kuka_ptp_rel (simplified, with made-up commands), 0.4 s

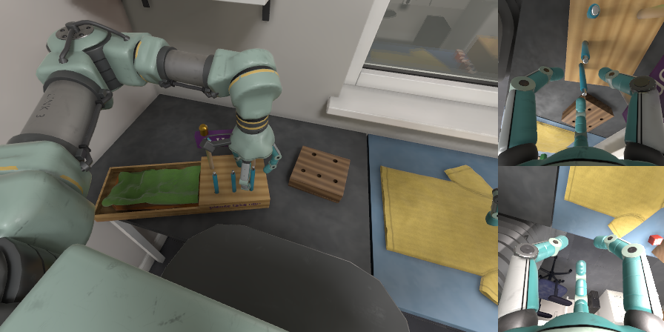R joints 126 66 -105 128 -107 117 -57, 347 -308 250, 0 0 -100, -17 -99 0, 44, tips 0 -30 147, 26 15 147, -26 15 147. L joints 94 35 -92 124 -122 108 118, 397 125 131, 0 0 -100, 44 90 0, 59, tips 0 38 147, 32 -19 147, -33 -19 147. Torso joints 291. Base. Head 19 52. Camera 96 24 559, 58 21 -79, 33 -94 0

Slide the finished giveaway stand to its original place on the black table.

R: GRIP(43.9)
L: PTP_REL {A1 3.49, A2 -1.48, A3 3.82, A4 3.10, A5 3.94, A6 3.55, A7 3.15}
L: GRIP(58.9)
